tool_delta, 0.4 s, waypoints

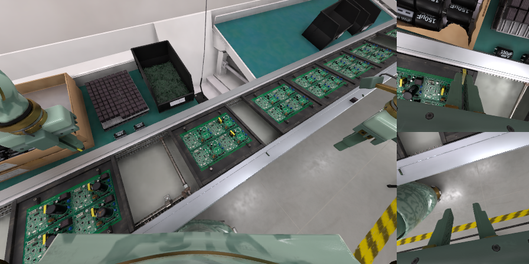R 404 319 171, 0 100 1, 88 0 47, 34. L -342 329 167, -6 100 7, 85 1 53, 5. Base. Head 0 57. Camera 493, 0 84 54, 100 0 0

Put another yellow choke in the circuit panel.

R500500500500500500500 L425645503499495501495 B500500500
